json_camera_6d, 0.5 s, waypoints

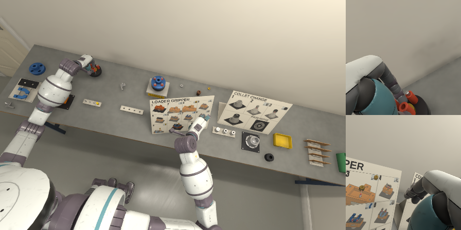R 149 62 987, 12 10 99, 67 -74 -1, 119, tips 21 -14 152, 30 130 154, 6 130 155. L -594 -347 1195, -10 20 98, -13 97 -21, 5, tips 21 -40 153, 24 -75 155, 9 -55 79. Base. Camera 1169, 11 -35 -93
{"right": {"position": [0.149, 0.062, 0.987], "rotation": [-0.735, -0.661, 0.154, 0.668, -0.744, -0.010], "gripper": 0.119, "thumb": [0.021, -0.014, 0.152], "index": [0.030, 0.130, 0.154], "middle": [0.006, 0.130, 0.155]}, "left": {"position": [-0.594, -0.347, 1.195], "rotation": [0.986, 0.147, 0.072, -0.129, 0.969, -0.209], "gripper": 0.005, "thumb": [0.021, -0.040, 0.153], "index": [0.024, -0.075, 0.155], "middle": [0.009, -0.055, 0.079]}, "base": [0.000, 0.000, 0.000]}

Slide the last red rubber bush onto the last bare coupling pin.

{"right": {"position": [0.148, 0.062, 0.987], "rotation": [-0.738, -0.657, 0.151, 0.664, -0.748, -0.011], "gripper": 0.119, "thumb": [0.021, -0.013, 0.152], "index": [0.030, 0.130, 0.154], "middle": [0.006, 0.130, 0.155]}, "left": {"position": [-0.596, -0.343, 1.206], "rotation": [0.986, 0.147, 0.072, -0.129, 0.969, -0.209], "gripper": 0.000, "thumb": [0.022, -0.049, 0.150], "index": [0.025, -0.066, 0.152], "middle": [0.009, -0.055, 0.079]}, "base": [0.000, 0.000, 0.000]}
